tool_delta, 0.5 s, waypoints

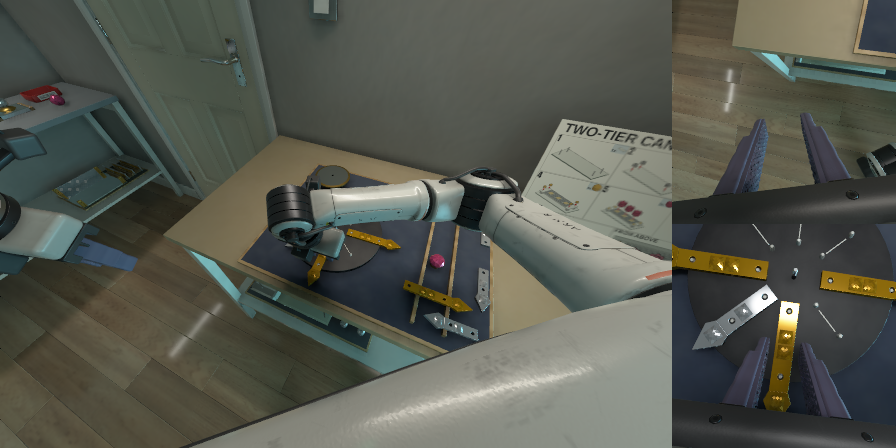R -33 474 300, 12 94 33, 93 0 -36, 35. L -381 332 195, -12 95 29, 98 16 -9, 40. Base. Head -16 50. Camera 509, 0 77 64, 100 0 0

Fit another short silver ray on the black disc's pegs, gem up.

R519514477504498491500 L500500500 B500500500
